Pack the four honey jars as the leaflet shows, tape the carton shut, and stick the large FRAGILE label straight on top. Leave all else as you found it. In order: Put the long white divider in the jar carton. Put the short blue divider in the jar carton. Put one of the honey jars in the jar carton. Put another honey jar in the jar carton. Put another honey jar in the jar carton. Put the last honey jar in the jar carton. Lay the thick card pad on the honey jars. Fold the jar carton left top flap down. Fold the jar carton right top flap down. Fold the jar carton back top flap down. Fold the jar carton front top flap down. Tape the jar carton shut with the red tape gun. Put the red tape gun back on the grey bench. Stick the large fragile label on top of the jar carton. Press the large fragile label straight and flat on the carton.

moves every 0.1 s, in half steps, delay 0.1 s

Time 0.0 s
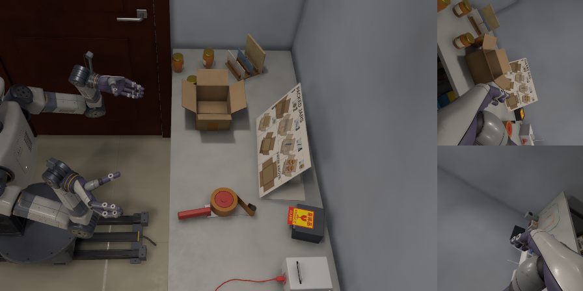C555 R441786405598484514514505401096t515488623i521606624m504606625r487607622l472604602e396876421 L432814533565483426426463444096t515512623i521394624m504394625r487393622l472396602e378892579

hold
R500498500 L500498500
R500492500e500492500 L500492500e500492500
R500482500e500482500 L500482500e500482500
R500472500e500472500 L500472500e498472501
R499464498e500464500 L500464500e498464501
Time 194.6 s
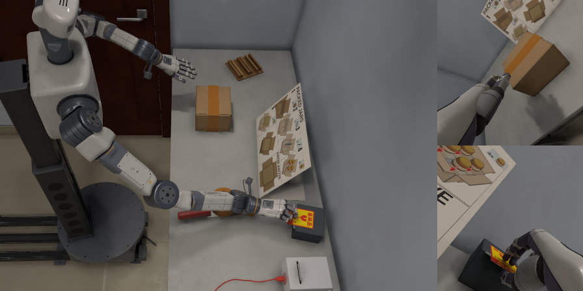C555 R593867430574566486565425487013t515533625i524561625m506561625r490540566l479539560e472815421 L470843583500596527400501497029t555396574i527357596m505347602r483355598l460377585e383807622

Rt500505500i500495500m500495500
Rt500505500i500494500m500494500
Rt500506500i500499500m500499500
Rt500505498i499497499m500497498
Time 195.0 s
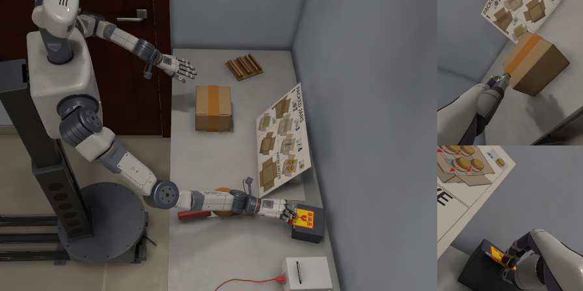C555 R593866430574566486565425487005t515537625i524556626m507557626r490540566l479539560e472815420 L470843583500596527400501497029t555396574i527357596m505347602r483355598l460377585e383807622

Rt501511496i499494497m499494496r500500498l500500498
Rt502515494i498490496m499490495r500500497l501500497
R494500502t502515494i498490496m499489495r500500497
R482492503t501513495r500500497l501501497
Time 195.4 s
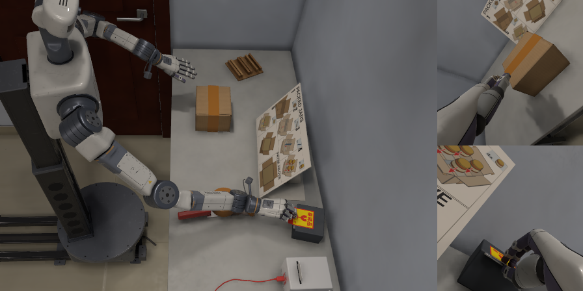C555 R594866430574566486564424487000t515541624i524555626m506556626r490540565l479539558e472815420 L470843583500596527400501497029t555396574i527357596m505347602r483355598l460377585e383807622

R470480506i498490496r500500497e473504448
R461462508i498489496m499489495r500500497l500500498e467502435
R460442506r500500497l500500498e468494434
R465426505m499492496l500500498
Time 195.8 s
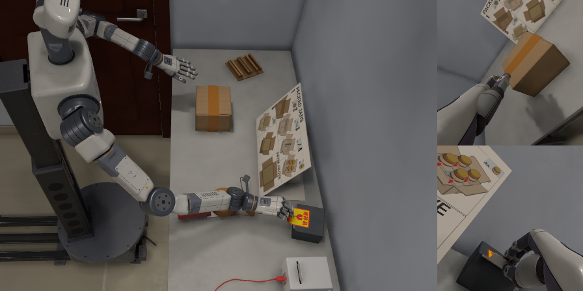C555 R589863431574566486565425488000t515543623i524554625m506554625r490540561l479540555e467816413 L470843582500596527400500497029t555396574i527357596m505347602r483355598l460377585e383808623

R463420509500496500500r500501497l500501498 L503500500
R456424517502494499500
R444434528502484496500i498492497l500501498
R430446542505474494500r499501498
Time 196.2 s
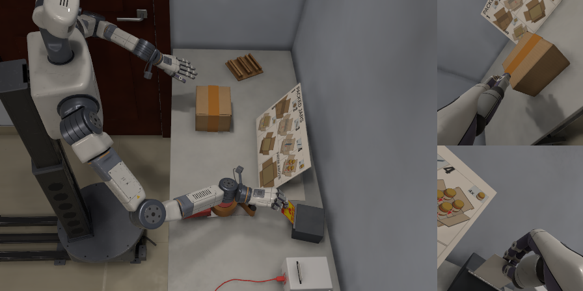C555 R581848433574566487565425488000t515542623i524553625m506553625r490541558l479541553e461813400 L470843583500596527400500497029t555396574i527357596m505347602r483355598l460377585e383807623

R419458552507464493500
R415466560507460493500
R415470563507460493500r500502499l500501499
R419472565509460491500
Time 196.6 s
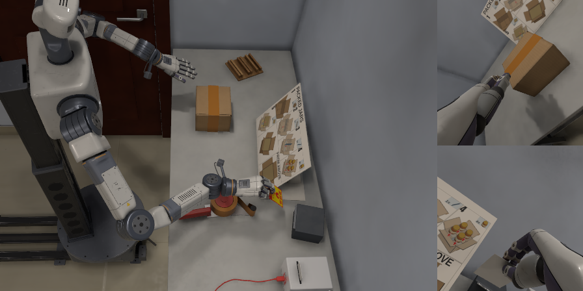C555 R567839443578563505563422499000t515542623i524553625m506553625r490542556l478541552e453808388 L470843583500596527400501497029t555396574i527357596m505347602r483355598l460377585e383807623

R422476570509460491500
R427480574509458491500
R433486579507460493500e488494489
R438490583506460491500e494502499
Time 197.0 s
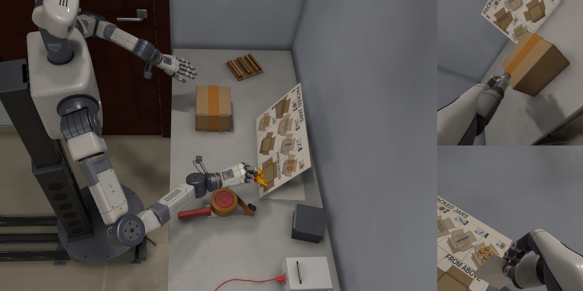C555 R551833457577557529557418511000t515542623i524553625m506553625r490543556l478542551e447804381 L470843583500596527400501497029t555396574i527357596m505347602r483355598l460377585e383807623

R442494588507460490500e500512507
R445498592509460491500e504520517
R448502596507460493500e513520522
R450500599507460493500e524516527
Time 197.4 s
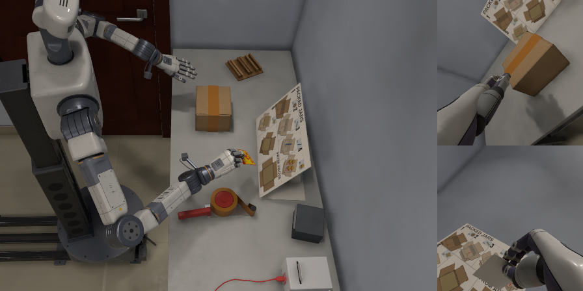C555 R539832475570551551548415521000t515542623i524553625m506553625r490543556l478542551e447806382 L470843583500596527400500497029t555396574i527357596m505347602r483355598l460377585e383808623

R452502598507460493500e534510530
R452502598507460493500
R453502597507460493500
R453502599509458491500
